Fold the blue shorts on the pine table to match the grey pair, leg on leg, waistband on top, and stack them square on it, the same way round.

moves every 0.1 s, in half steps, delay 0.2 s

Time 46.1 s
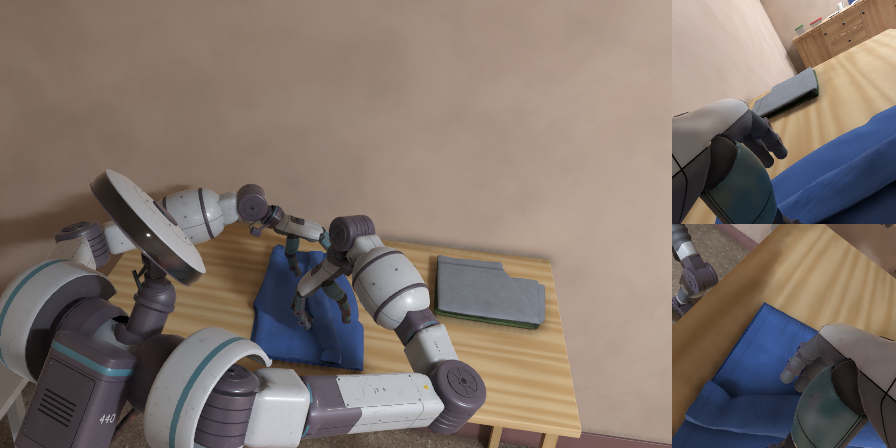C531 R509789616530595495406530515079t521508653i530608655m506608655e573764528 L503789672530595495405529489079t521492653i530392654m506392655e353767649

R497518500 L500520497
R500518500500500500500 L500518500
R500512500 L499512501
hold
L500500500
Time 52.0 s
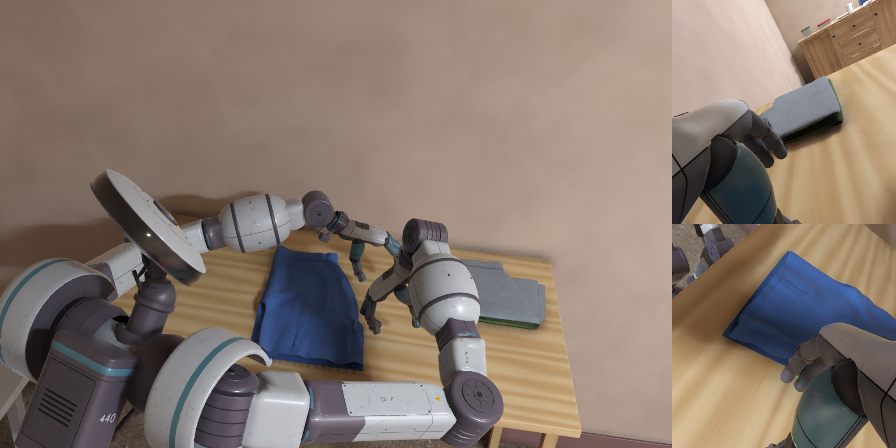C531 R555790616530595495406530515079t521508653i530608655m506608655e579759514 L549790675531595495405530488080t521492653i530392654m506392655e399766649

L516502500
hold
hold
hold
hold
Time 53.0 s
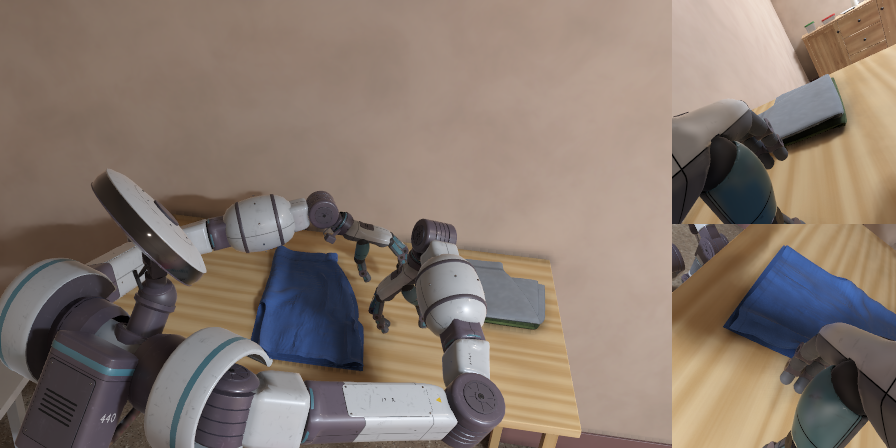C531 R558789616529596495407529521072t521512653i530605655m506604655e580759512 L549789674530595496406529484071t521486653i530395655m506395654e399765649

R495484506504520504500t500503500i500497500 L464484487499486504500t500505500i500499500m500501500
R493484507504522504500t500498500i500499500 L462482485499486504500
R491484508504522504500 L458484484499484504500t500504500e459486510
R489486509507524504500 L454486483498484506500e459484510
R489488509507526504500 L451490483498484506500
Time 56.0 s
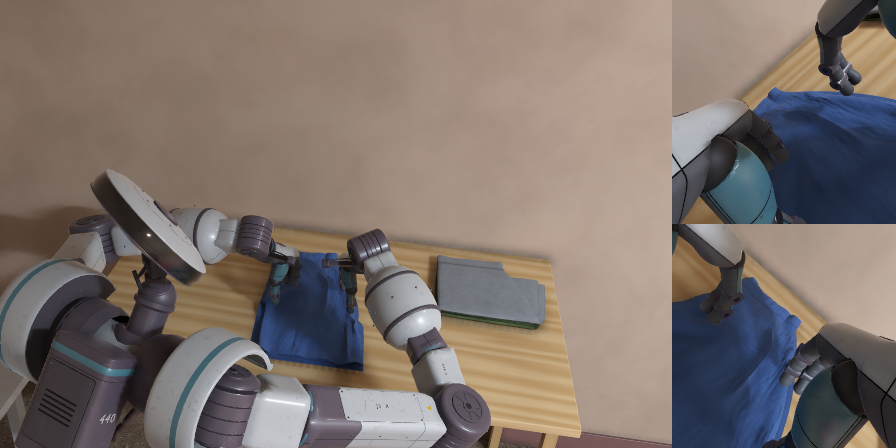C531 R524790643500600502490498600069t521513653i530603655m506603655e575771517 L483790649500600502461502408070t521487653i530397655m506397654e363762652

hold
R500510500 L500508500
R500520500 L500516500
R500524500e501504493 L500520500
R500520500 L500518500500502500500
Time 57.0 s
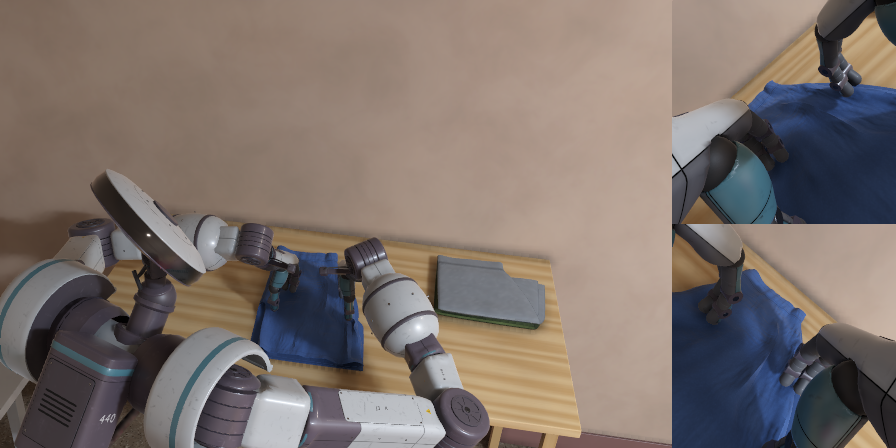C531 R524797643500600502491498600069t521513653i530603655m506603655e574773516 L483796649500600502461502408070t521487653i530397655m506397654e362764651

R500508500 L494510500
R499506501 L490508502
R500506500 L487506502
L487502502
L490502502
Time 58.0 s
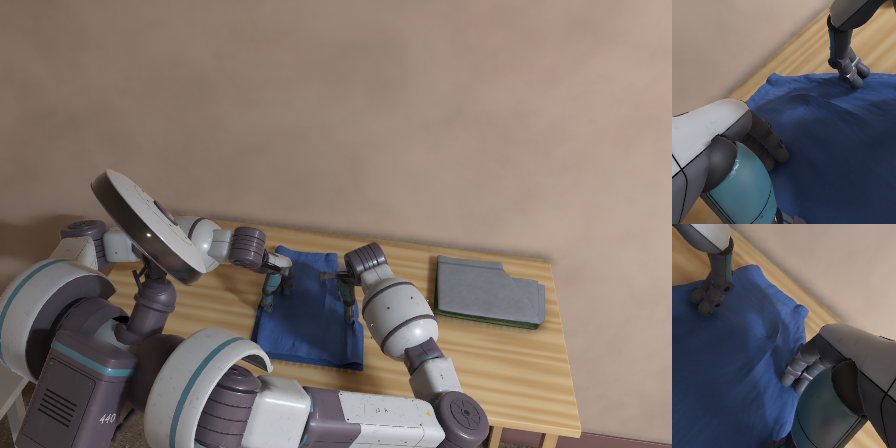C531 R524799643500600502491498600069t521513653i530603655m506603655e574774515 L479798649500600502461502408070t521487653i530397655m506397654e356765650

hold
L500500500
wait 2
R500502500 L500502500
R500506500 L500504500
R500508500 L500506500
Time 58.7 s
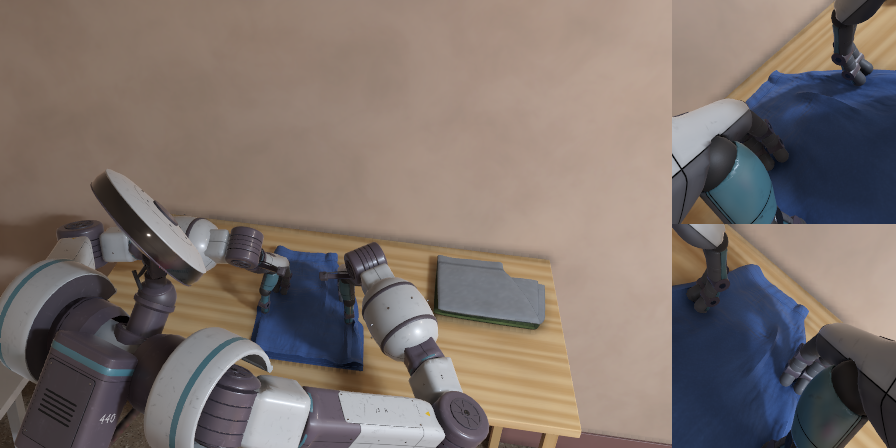C531 R524799643500600502491498600069t521513653i530603655m506603655e574774515 L477798649500600502461502408070t521487653i530397655m506397654e355765650

R500508500 L500508500
R500510500t500499500 L500510500
L500510500
hold
hold
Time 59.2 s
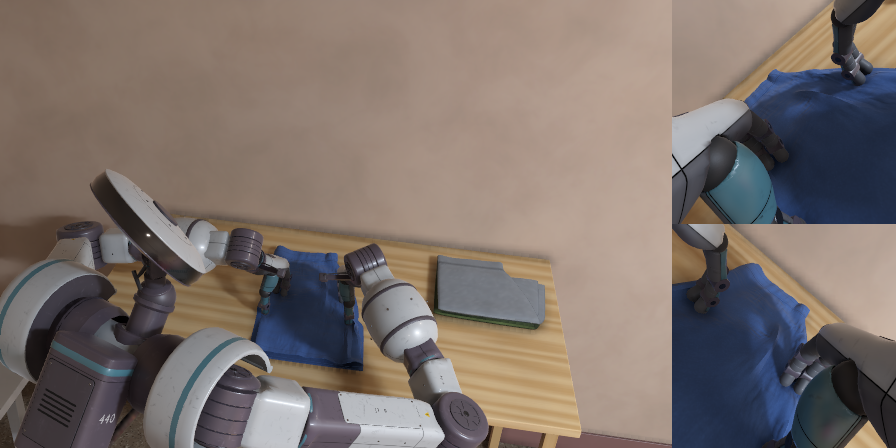C531 R524800643500600502491498600070t521513653i530603655m506603655e574774515 L477799649500600502461502408070t521487653i530397654m506397654e355766649

Lt500501500
Ri500501500 Lm500500501
Rt500499501
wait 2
Rt501498500 Lm499500500
hold
Rt500499500i500499500m500498500 Lt500498500i500502500m500502499
Rt500504500i500495500m500495500 Lt500495500i500505500m500505500
hold
Ri500495500m500495500 Lt500495500i500505500m500505500
Rt500504500i500495500m500495500 Lt500495500i500505500m500505500
R501510501i500495500m500495500 Li500505500m500505500
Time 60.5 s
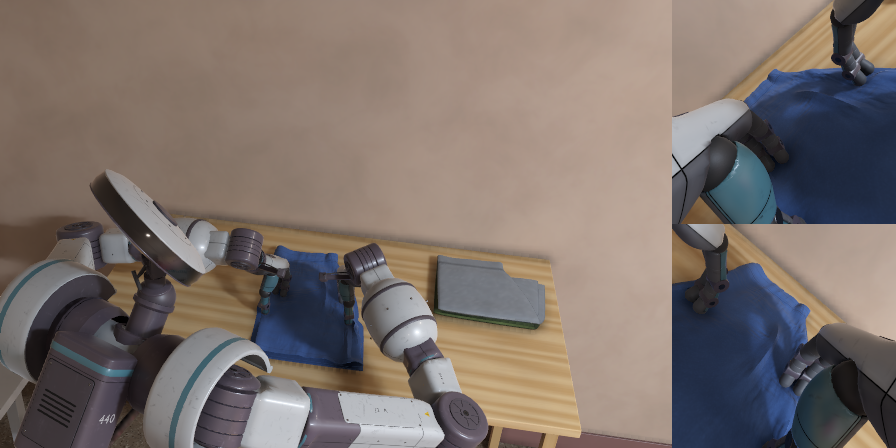C531 R524800643500600502491498600065t521514653i530600655m506600655e574774515 L477799649500600502461502408064t521485653i529400655m506401655e355766649

Rt501504500i500495500m500495500 L500510503t500495500i500505500m500505500
Rt501505500i500495500m500495500 Li500505500m500505500
Ri500495500m500495500 Lt501495500i500505500m500505500
Rt500505500i500494500m500495500 L500508500i500505500m500505500
Rt500506500i500494500m500494500 Lt501495500i500505500m500506500
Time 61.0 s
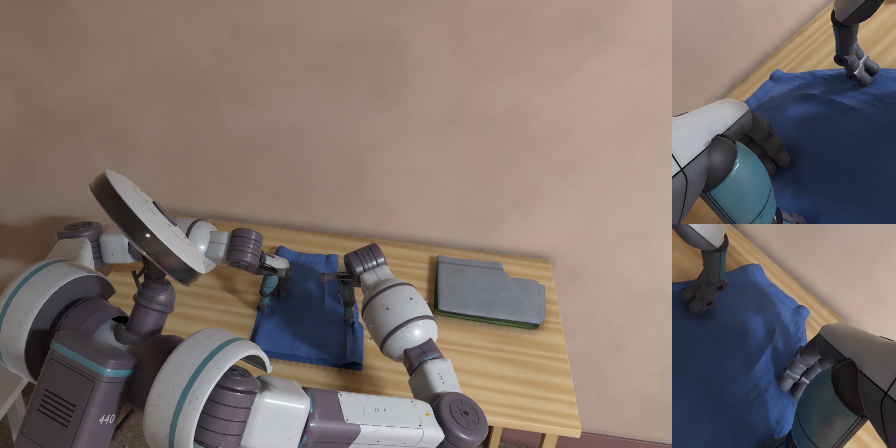C531 R524800643500600502491498600058t521515653i530594655m506593655e574774515 L477799649500600502461502408057t521483653i529406655m506407655e355766649

Ri500494500m500494500 L500510500t500495500i500505500m500506500
Rt501506500i500494500m500494500 Lt500494500i500505500m500506500
Rt501506500i500494500m500494500 Li500506500m500506500
Rt501507500i500493500m500494500 Lt501494500i500506500m500506499
R501508501t501507500i500493500m500494500 Lt501494500i500506500m500506499
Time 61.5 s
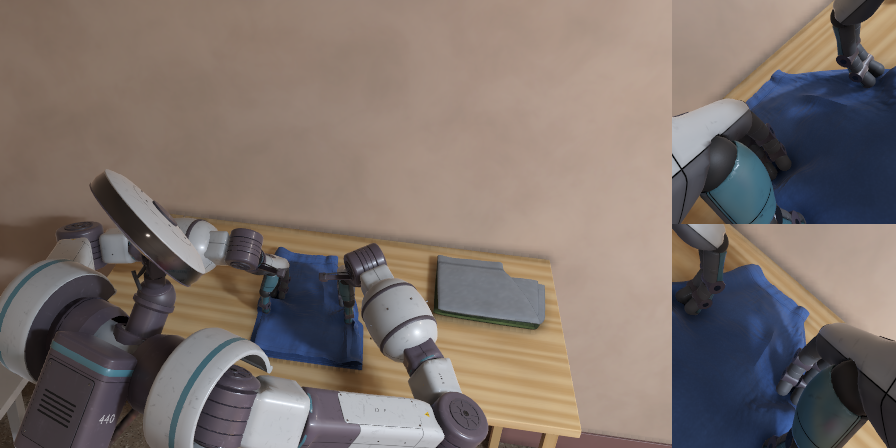C531 R524800643500600502491498600047t521518654i530587655m506585655e574774515 L477799649501600502461502408047t521480653i529412655m506413655e355766649

R501510501t500508499i500492499m500494499 L499508501t501494500i500506500m500506500
Rt500508499i500492499m500494499 Lt500494500i500507500m500505500
Rt500507500i500492500m500494500 L499510501t500493500i500507500m500506500
Rt500506500i500494500m500495500 Lt500493499i500508499m500506499
Rt500506500i500493499m500495500 L500510500t500493499i500508499m500506499
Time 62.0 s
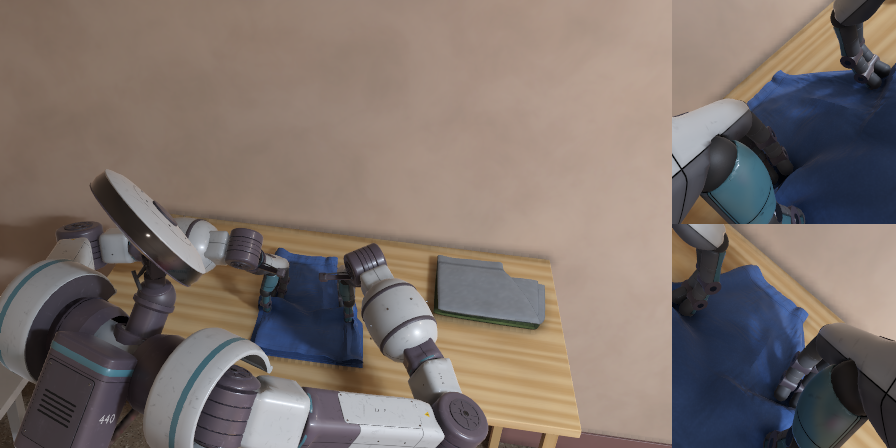C531 R524800643500600502491498600032t521525653i530578655m506576654e574774515 L477799649501600502461502408035t521475654i530419655m506420655e355766649

R503510500t500507500i500492499m500494500 Lt500493500i500508500m500506500
Rt501508500i500493499m500495500 Li500506500m500505500
Rt500508500i500494500m500495500 Lt500494500i500507499m500505500
Rt500509500i500493500m500494500 Lt500493500i500509499m500506500
Rt500503499i500493499m500494499 Lt500492499m500506499
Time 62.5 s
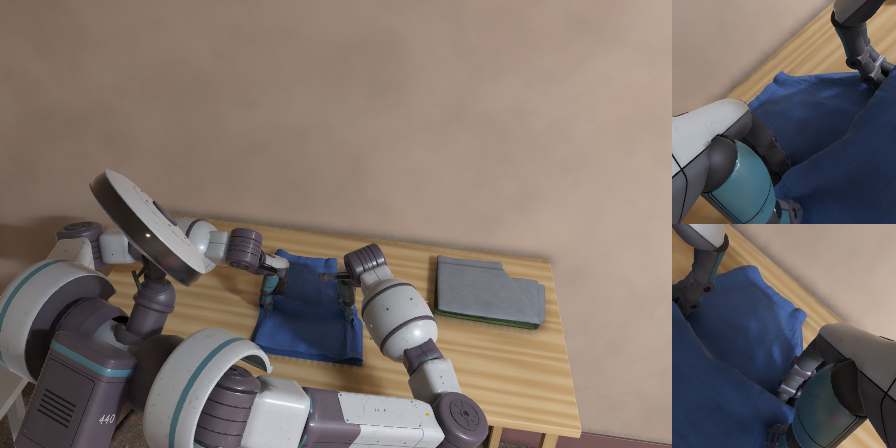C531 R524800643500600502491498600018t521531654i530570655m506569655e574774515 L477799649501600503461503408021t521469654i530428656m506427655e355766649

Ri499492498m500493499 Lt501492499i500508499m500507499
Rt501512498i499492498m500496498 L499510501t501495499i500502499m500507499
Rt502523495i499487495m500494496 Lt500497500
Rt503533491i499482492m501491495 Lt501492498i500506498m500503498
Rt503532489i499480491m501490495 Lt502481495i499514495m501506496
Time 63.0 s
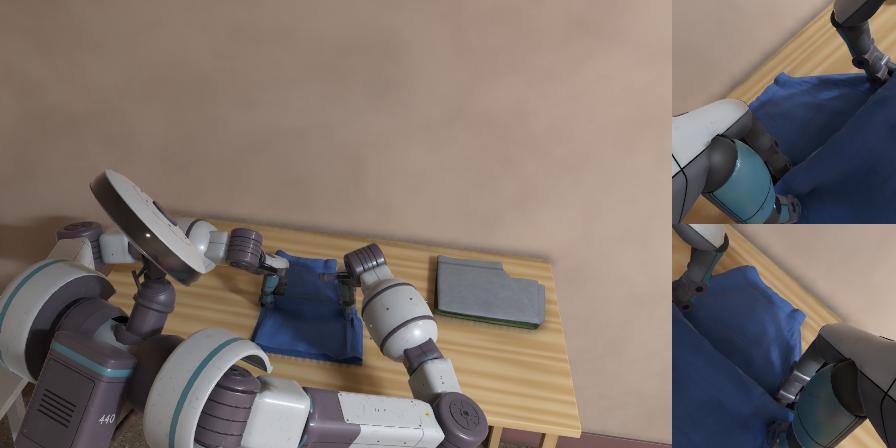C531 R524800643500600502491498600009t521534654i530564655m506564655e574774515 L477799649501600503461503408011t521465654i530433655m506434656e355766649

Lt503471491i499520492m501509495
Rt503531489 Lt503470489i498521491m501510495
Lt503471490
Rt503531489i503480491m501490495
Lt502471490
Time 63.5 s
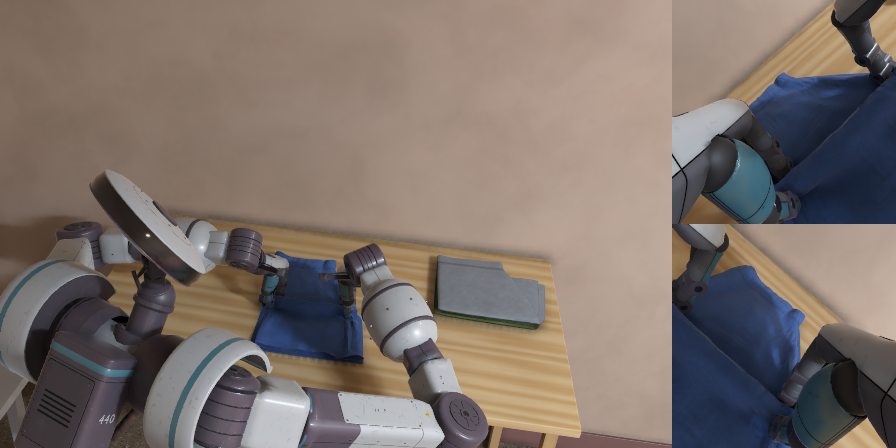C531 R524800643500600502491498600004t521538653i526563655m506563654e574774515 L477799649501600503461503408004t523461653i534438654m506435654e355766649

Ri503479491 Li494518492m500510495
hold
Lt502470490
Lt503470489i498520491
Rt503532489 L499510501m501511495
Lt503469489
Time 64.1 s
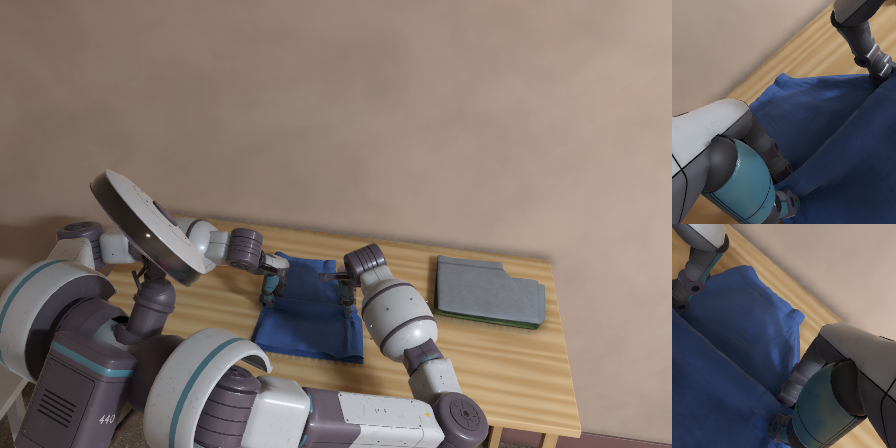C531 R524800643500600502491498600004t522538653i527563655m506563654e574774515 L478799649501600502461503408003t522461653i531439655m505436654e355766649

hold
hold
Ri501479491
R501508501
hold
R501510501m501489495
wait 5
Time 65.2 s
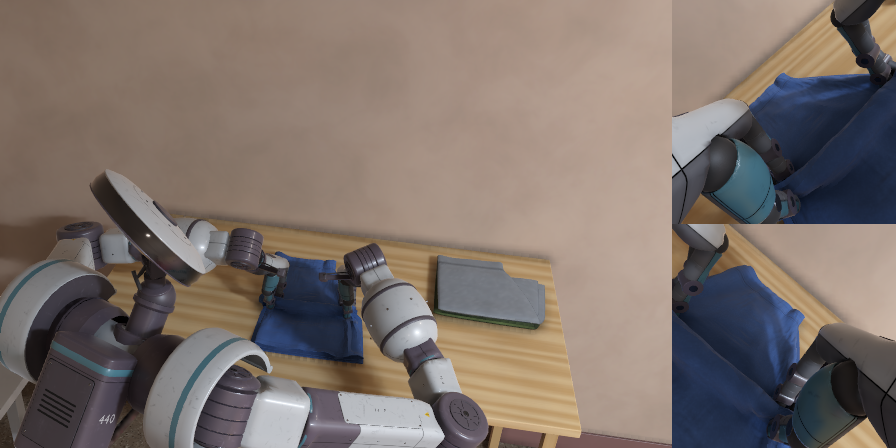C531 R524799643500600502491498600004t523538654i531562655m506562655e574774515 L478799649501600502461503408003t522461653i532439655m505437654e355766649

L499508501
hold
L499510501
hold
hold
Rt502533489
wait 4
Rt502534488m501489494
hold
hold
R501500501 L499500501
R501490501 L499490501
R500482500501500501500 L500482500
R500474500503500500500 L500474500501500501500
R501468499503500500500t502533488 L499468499503500500500
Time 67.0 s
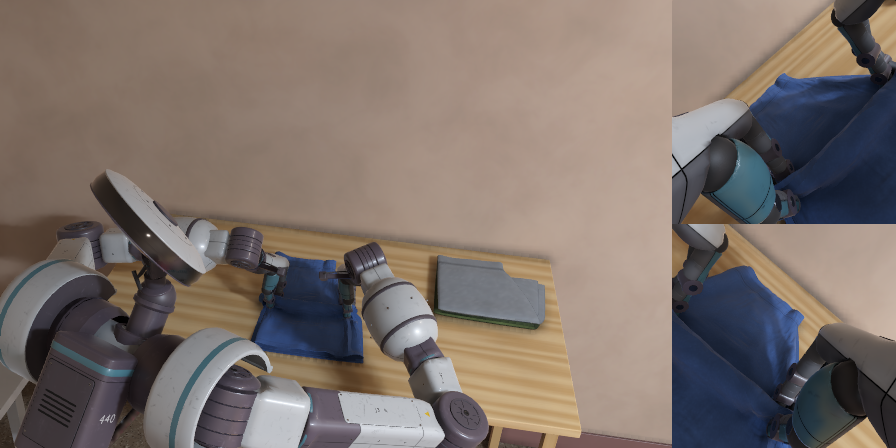C531 R524798643500600502491498600004t523538654i531562655m507563655e574774515 L477798649500600502461502408003t522461653i532438655m505437654e355765650

R500464500503500500500 L500464500
R500464500 L500464500503500500500
R500462500503500500500 L500462500e506474508
R501460499 L499460499e506474508
R501456499503500500500 L500456500501500501500
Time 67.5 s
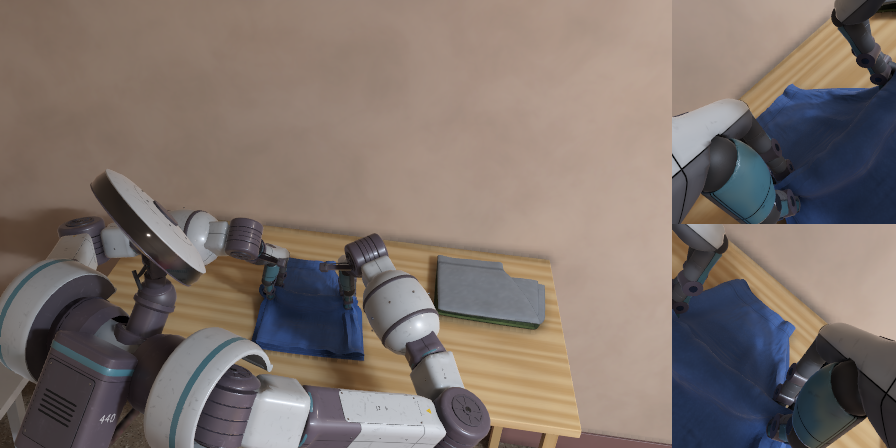C531 R524790643500600504491496600004t523538654i531562655m507563655e575771516 L478789649501600504461504408003t522461653i532438655m505437654e357761651

R500456500 L500456500503500500500
R500454500503500500500 L500454500
R500454500504500498500e506476505 L499454499503500500500
R501452499504500498500 L499454499504500501500
R501450499504500498500 L500450500506500500500
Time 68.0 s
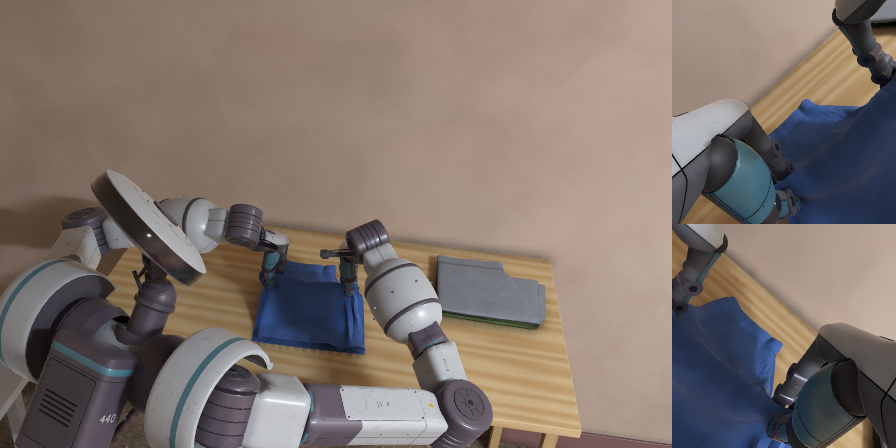C531 R524779643500600506491494599004t523538654i531562655m507563655e576766518 L477778649501600506461506408003t522461653i532438655m505437654e359756653

R500450500506500500500 L500450500506500500500e507470507
R500450500507500498500 L500450500507500498500m502511495e505464507
R500448500507500498500 L500450500508500499500e501452508
R500448500507500498500 L499450501508500499500e499442507
R500450503508500499500 L500448503506500500500e500444506
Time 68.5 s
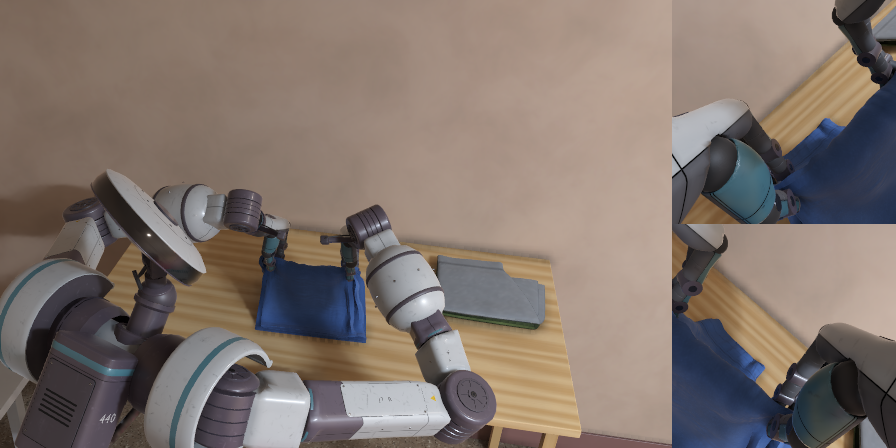C531 R524766643502599511491489599004t523538654i531562655m507563655e577761519 L478766650502599511462511408003t522461653i532438655m505437655e361748654

R502450504508500499500 L500450503506500500500e499444504
R502450504507500498500 L502450504507500498500e497440503
R500450503507500498500 L500450503507500498500e499446501
R500452503507500498500 L499452504507502498500e500460500
R502454504507500498500 L500454506506502500500e499454499
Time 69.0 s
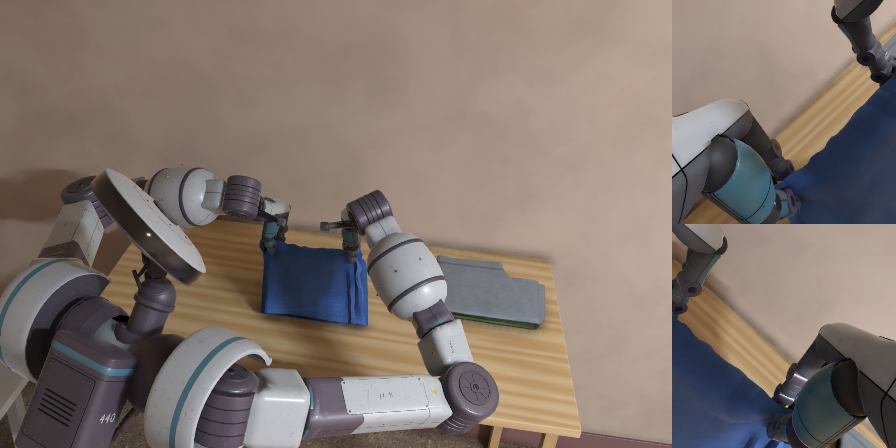C531 R524754644503598518491483598004t523538654i531562655m507563655e577757521 L478753651502598518462517409003t522461653i532438655m506437655e361733655

R502456507506500500500 L500456506506500500500e493448499
R502456507506500500500 L502454507507500498500e498448496
R502458507506500500500 L501458508507500498500
R502460510507498498500 L501460511506500500500
R502464513507498498500 L501464511506500500500
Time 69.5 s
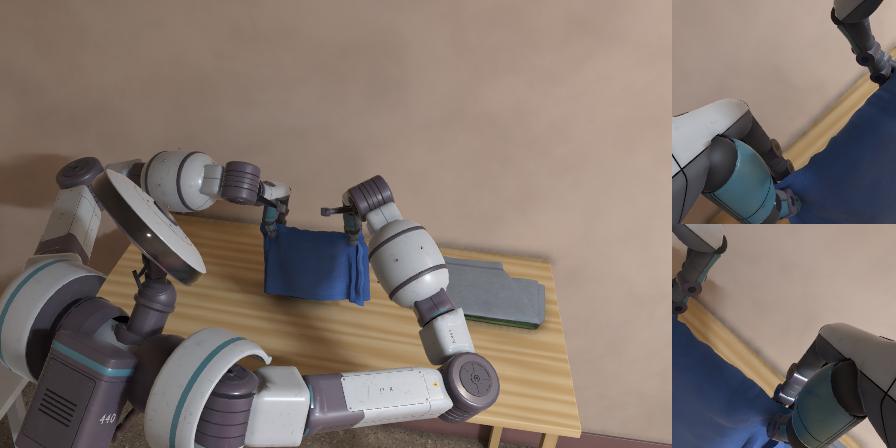C531 R525742646503597523491477597004t523538654i531562655m507563655e577752523 L478742652503597523462523410003t522461653i532438655m506437655e360723655

R502466513506500500500 L502466513506500500500
R502466513506500500500 L502466513506500500500
R501470511506500500500 L501470511506500500500
R502472510504500498500 L502472510
R502476510504500498500 L502476510504500498500
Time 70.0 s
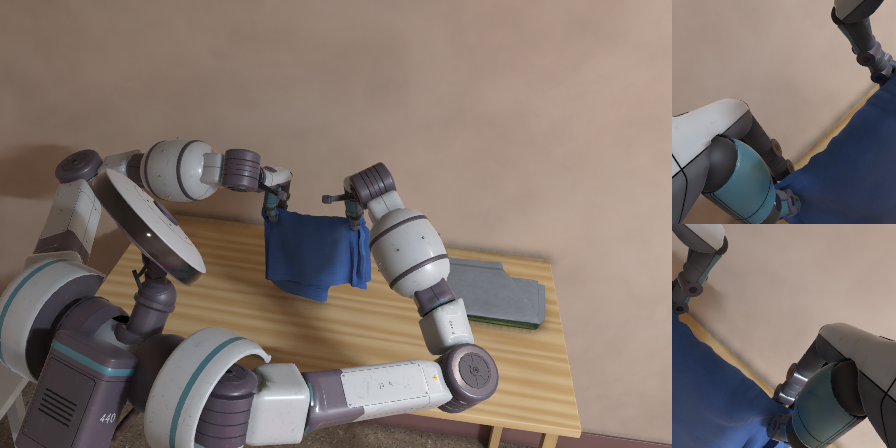C531 R525733649504596528490473596004t523538654i531562655m507563655e577750527 L478733656504596528462527411003t522461653i532438655m506437655e361719655

R502478510504500498500 L501478508
R500486506 L499486504503500500500
Le499490499
L500498500
hold
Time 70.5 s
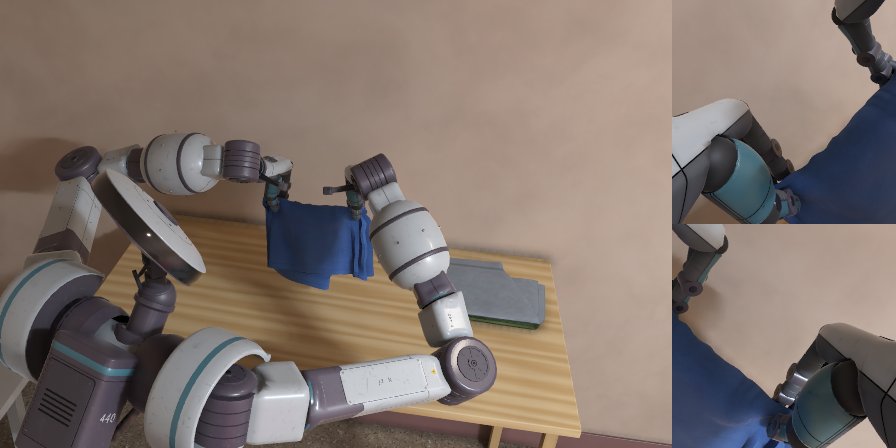C531 R525728651504595530490470595004t523538654i531562655m507563655e576748529 L479728658504595530462529412003t522460653i532438655m505437655e362717654

hold
hold
hold
hold
hold
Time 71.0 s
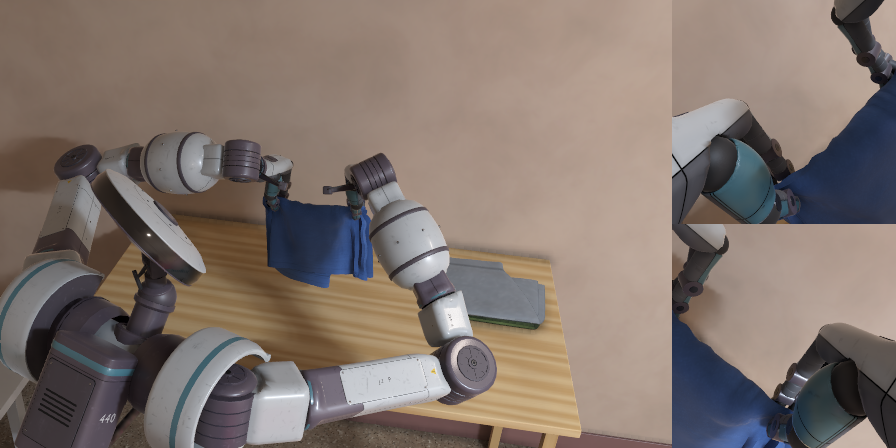C531 R525728651504595530490470595004t523538654i531562655m507563655e576748528 L479728658504595530462529412003t522460653i532438655m505437655e361717654

hold
hold
hold
hold
hold
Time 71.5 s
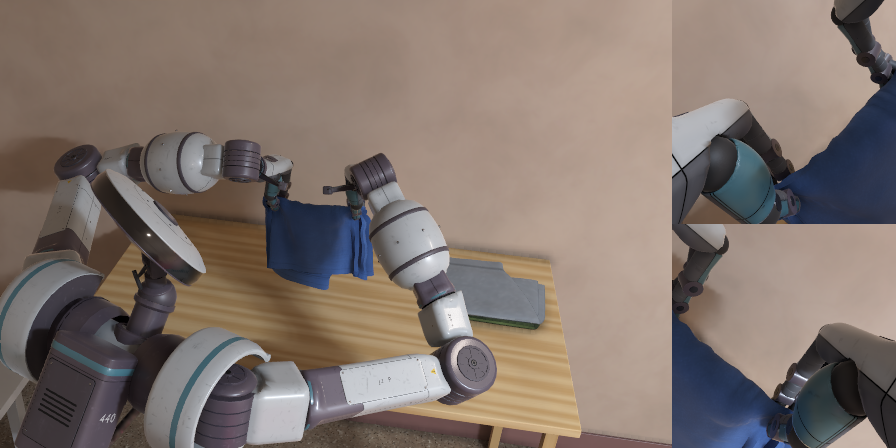C531 R525728651504595530490470595004t523538654i531562655m507563655e576748528 L479728658504595530462529412003t522460653i532438655m505437655e361717654

hold
hold
hold
hold
hold
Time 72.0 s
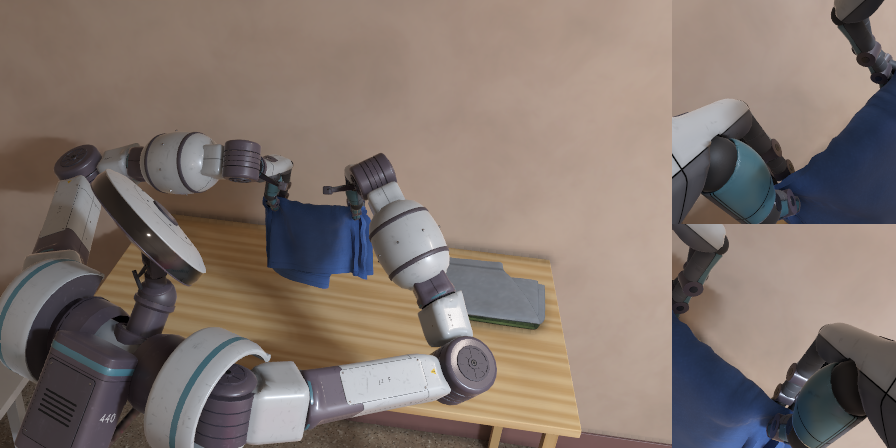C531 R525728651504595530490470595004t523538654i531562655m507563655e576748528 L479728658504595530462529412003t522460653i532438655m505437655e361717654

hold
hold
hold
hold
hold
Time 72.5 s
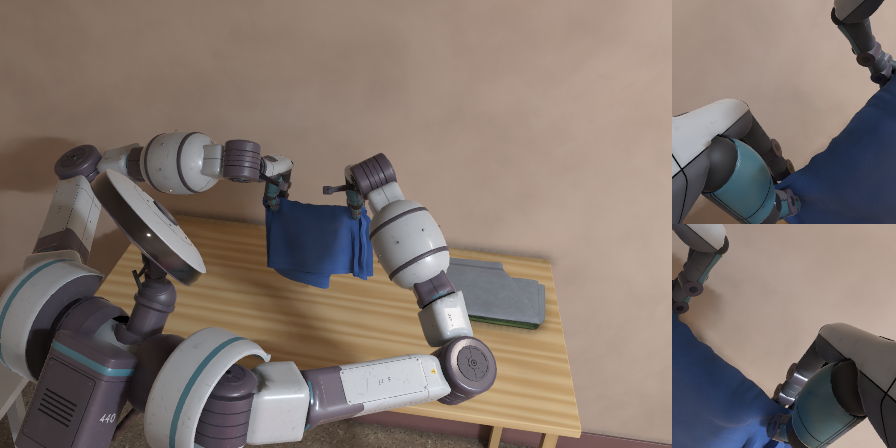C531 R525728651504595530490470595004t523538654i531562655m507563655e576748528 L479728658504595530462529412003t522460653i532438655m505437655e361717654

hold
hold
hold
hold
hold
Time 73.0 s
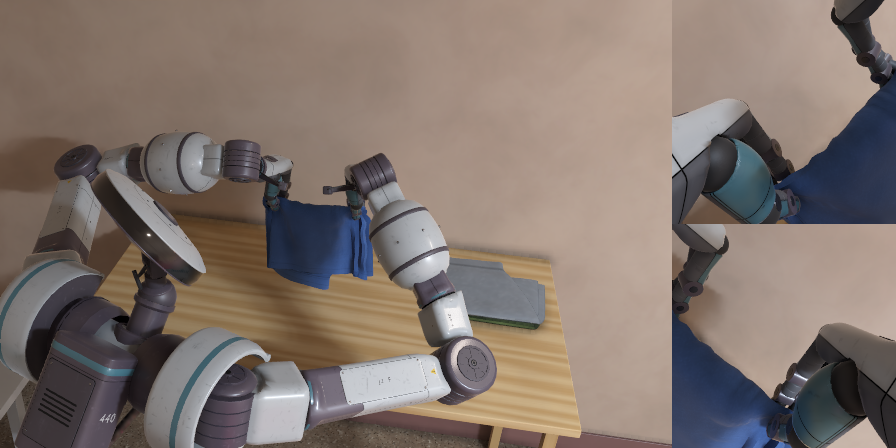C531 R525728651504595530490470595004t523538654i531562655m507563655e576748528 L479728658504595530462529412003t522460653i532438655m505437655e361717654

hold
hold
hold
hold
hold
hold
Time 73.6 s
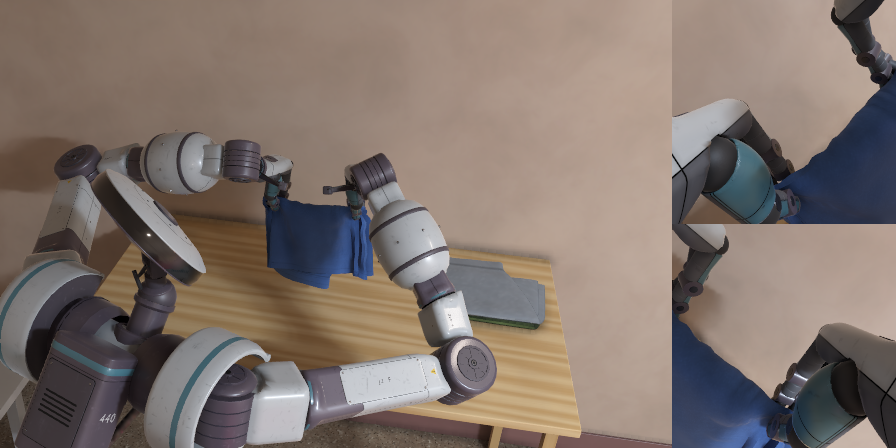C531 R525728651504595530490470595004t523538654i531562655m507563655e576748528 L479728658504595530462529412003t522460653i532438655m505437655e361717654

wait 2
B500499500
B501497500
B502494500
B503490500
B504487500
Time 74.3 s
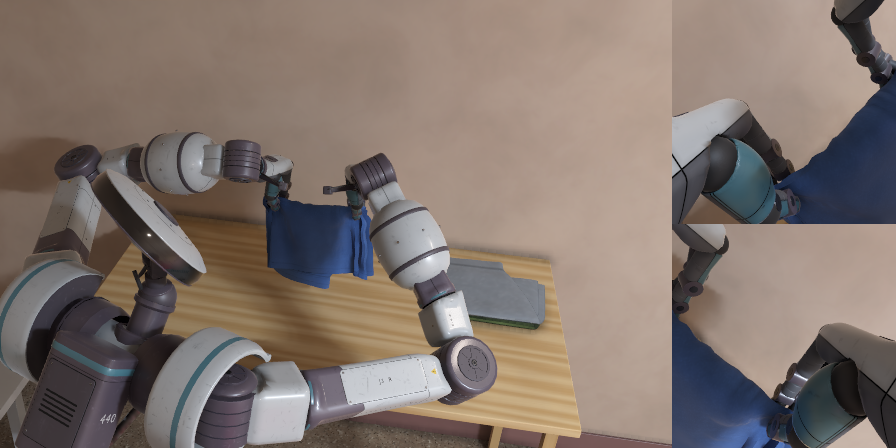C531 R526728651505595530490470595004t523538654i531562655m507563655e577748528 L479728658504595530462529412003t522460653i532438655m505437655e362717654

B505484500
B505481500
B506478500
B507475500
B508473500
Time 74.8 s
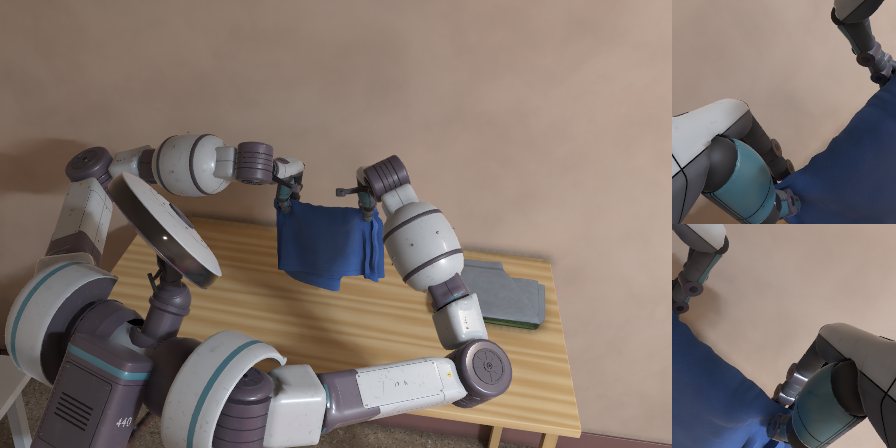C531 R535728649505595530490470595004t523538654i531562655m507563655e586748526 L488728655504595530462529412003t522460653i532438655m505437655e371717652

B509471500
B509469500
B510466500
B510464501
B511462501
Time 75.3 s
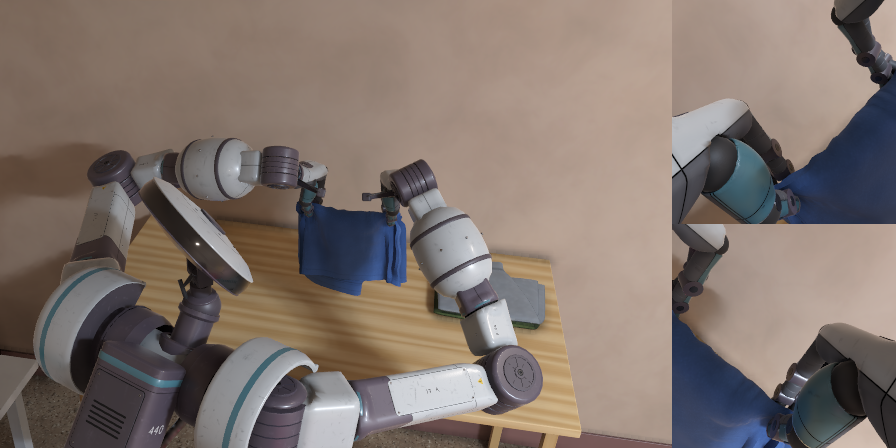C531 R550728645505595530490470595004t523538654i531562655m507563655e601748522 L503728651504595530462529412003t522460653i532438655m505437655e386717648

B511461500
L500500500 B512460500
B512459500
B512458500
Lt503469489 B512458500
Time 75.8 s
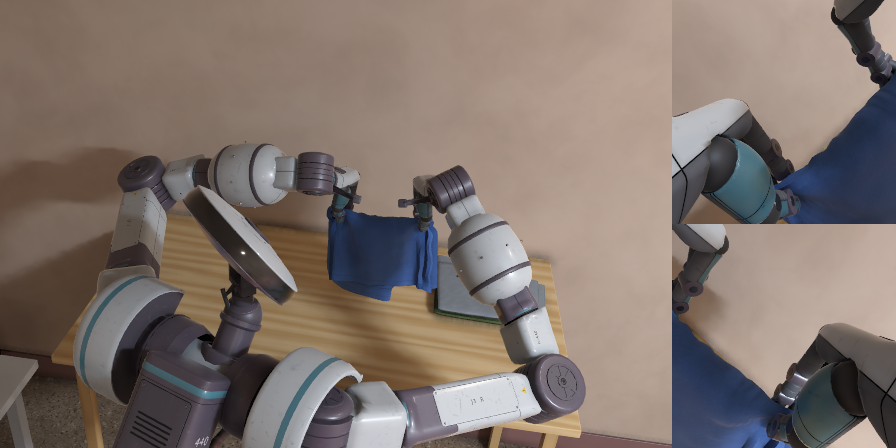C531 R570728640504595530490470595004t523538654i531562655m507563655e621748517 L523728646504595530462529412003t522460653i532438655m505437655e406717643

B512457500
B512457500
B512457500
B512458500
B512459500
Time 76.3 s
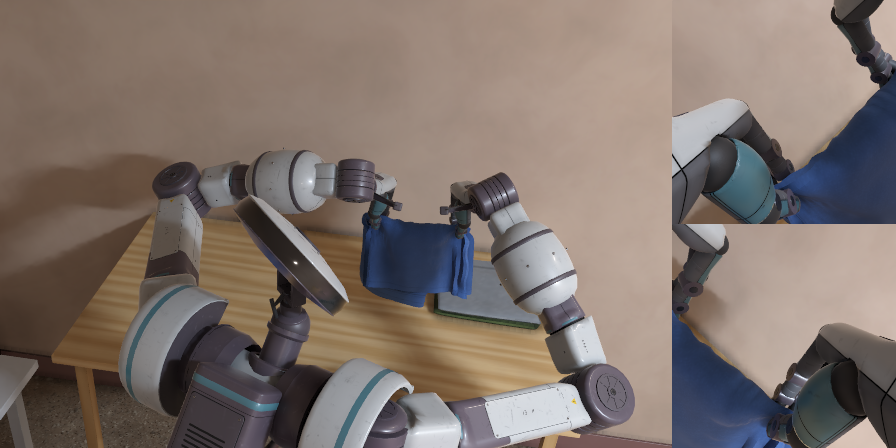C531 R592728634504595530490470595004t523538654i531562655m507563655e642748511 L545728640504595530462529412003t522460653i532438655m505437655e428717637

B512460500
B512461501
B511462501
B511463500
B510465500
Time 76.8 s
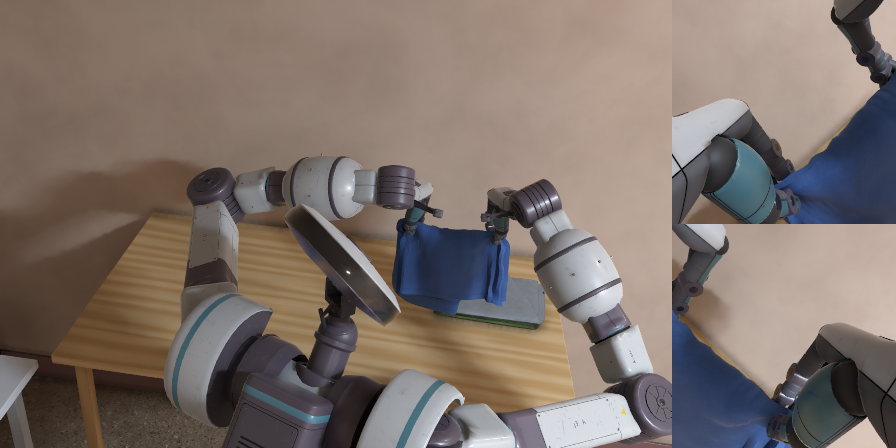C531 R612728629504595530490470595004t523538654i531562655m507563655e663748507 L565728636504595530463529412003t522460653i532438655m505437655e448717632

B509467500
B509469500
B508472500
B508475500
B507477500
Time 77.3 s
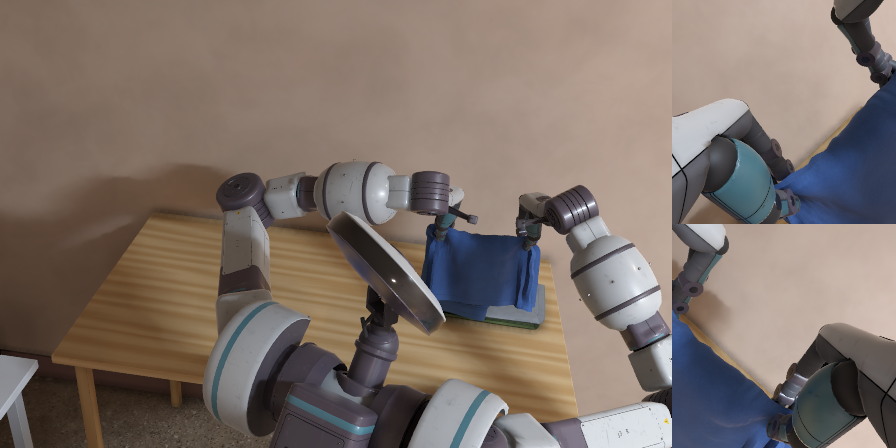C531 R628728625504595530490470595004t523538654i531562655m507563655e679748502 L582728631504595530462529412003t522460653i532438655m505437655e464717627

L497498500 B506480500
B505482500
B504486500
B503489500
B502492500
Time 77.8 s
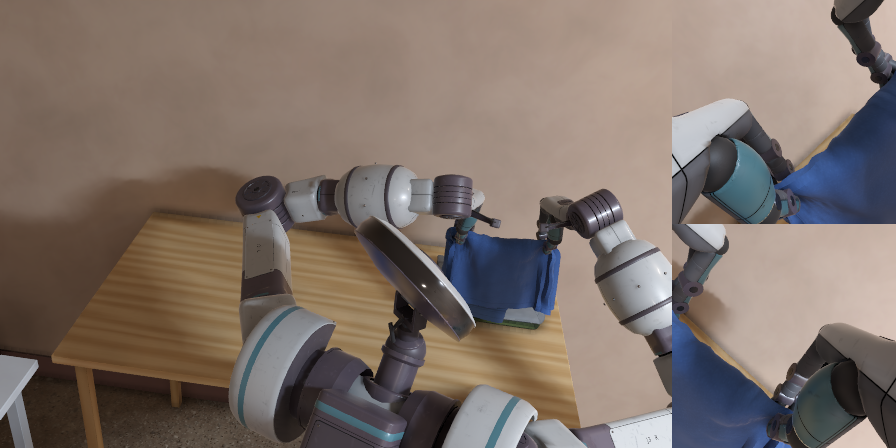C531 R639728622504595530490470595004t523538654i531562655m507563655e689748500 L592728629504595530462529412003t522460653i532438655m505437655e474717625

B501495500
hold
hold
hold
hold
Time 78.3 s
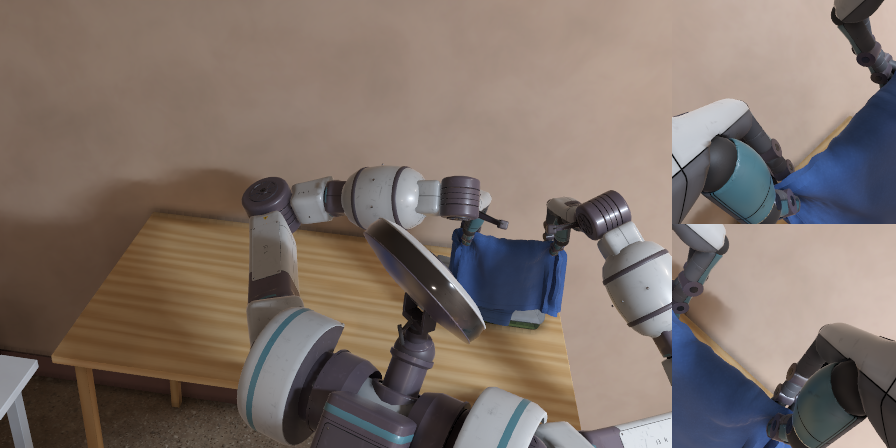C531 R641728621504595530490470595004t523538654i531562655m507563655e692748499 L594728628504595530462529412003t522460653i532438655m505437655e476717624

hold
hold
hold
hold
hold
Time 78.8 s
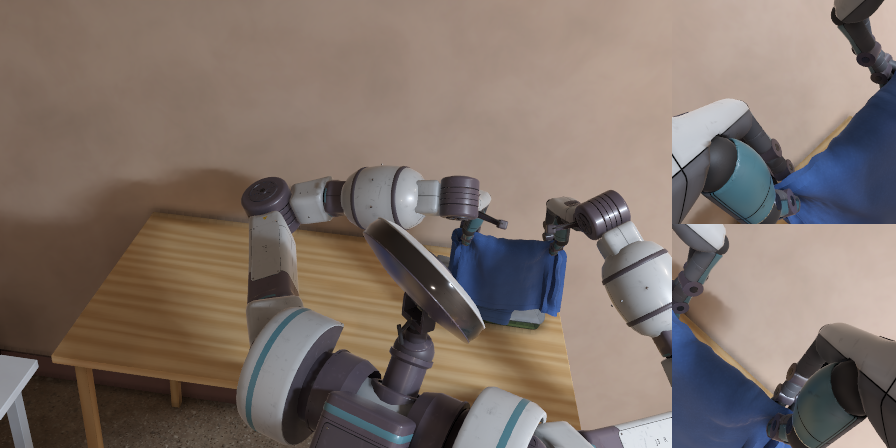C531 R641728622504595530490470595004t523538654i531562655m507563655e692748499 L594728628504595530462529412003t522460653i532438655m505437655e476717624

hold
hold
hold
hold
hold
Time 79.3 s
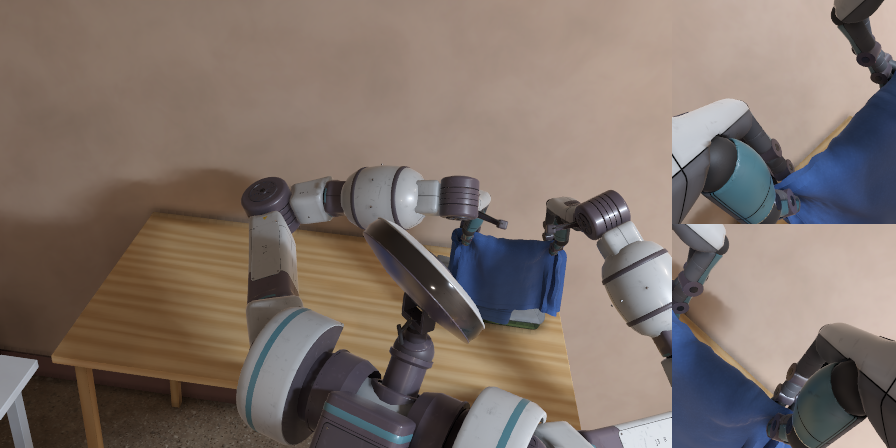C531 R641728622504595530490470595004t523538654i531562655m507563655e692748499 L594728628504595530462529412003t522460653i532438655m505437655e476717624

hold
hold
hold
hold
hold
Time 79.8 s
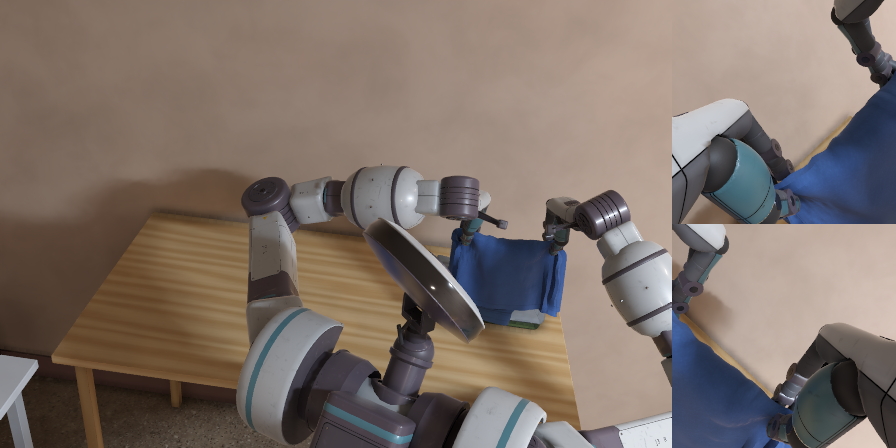C531 R640728622504595530490470595004t523538654i531562655m507563655e692748499 L594728628504595530462529412003t522460653i532438655m505437655e476717624

hold
hold
hold
hold
hold
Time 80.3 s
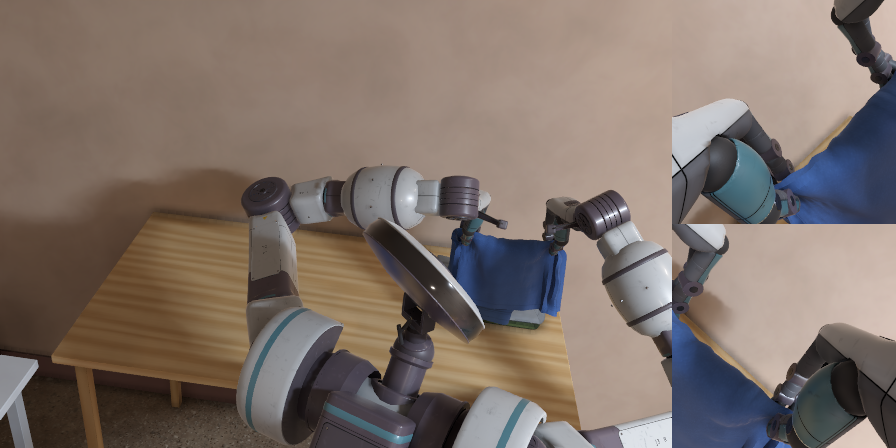C531 R640728622504595530490470595004t523538654i531562655m507563655e692748499 L594728628504595530462529412003t522460653i532438655m505437655e476717624

hold
hold
hold
hold
hold
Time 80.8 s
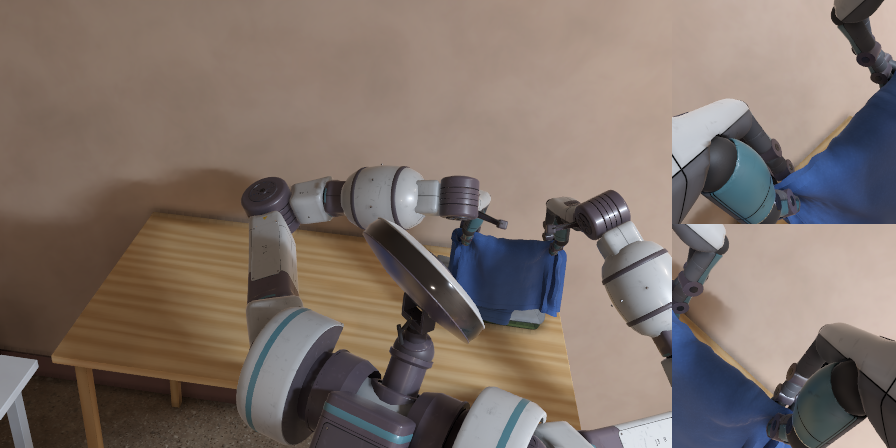C531 R640728622504595530490470595004t523538654i531562655m507563655e692748499 L594728628504595530462529412003t522460653i532438655m505437655e476717624

R501498508 L501498508
R500496518 L500496518
R500496527503500500500 L500496527503500500500
R502496528504500498500 L500496530
R503496530 L502496528504500498500
R502494531504500498500 L502494531
R501494535 L501496535504500498500
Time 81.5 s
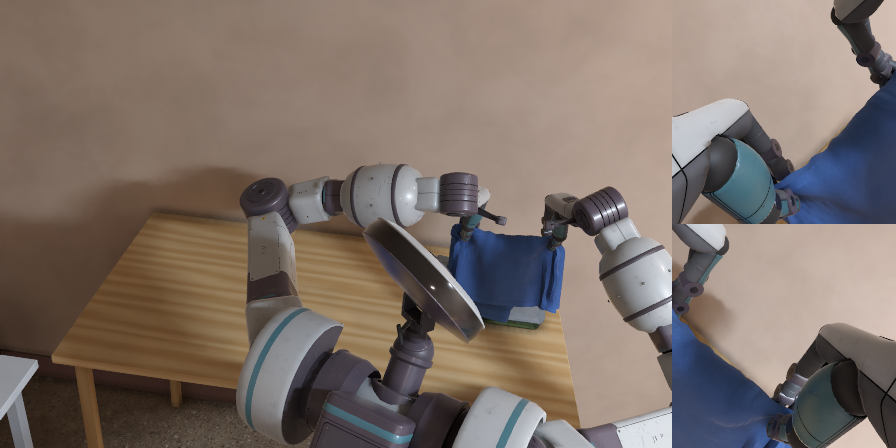C531 R641728627505595532490469594004t523538654i531562655m507563655e690748503 L594727634504595531463530412003t522460653i532438655m505437655e475717624

R502494537504500498500 L501496538
R502496540504500498500 L501498538503502500500e489498498
R504496541504500498500 L502496540504502498500
R503496542506500500500 L502494540506500500500
R503496542 L503496542506500500500
